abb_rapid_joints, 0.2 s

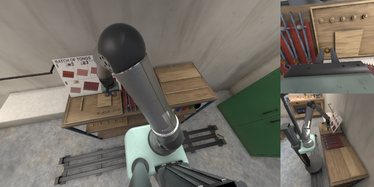R joints -45 27 -10 117 8 38 30, 401 265 74, -1 0 -100, 0 100 0, 21. Torso joints 507. Base. Camera 0 137 684, 52 -10 -85, -19 -98 0
MoveAbsJ [-44.9,26.7,-10.4,116.6,7.7,37.7,29.5], vmax, fine, tool0;
g_MoveTo 21.0;
Set_torso [507.4];
Set_base [0.0,0.0,0.0];

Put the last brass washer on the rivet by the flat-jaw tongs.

MoveAbsJ [-38.8,27.0,-10.6,116.3,7.7,37.7,23.3], vmax, fine, tool0;
g_MoveTo 0.0;
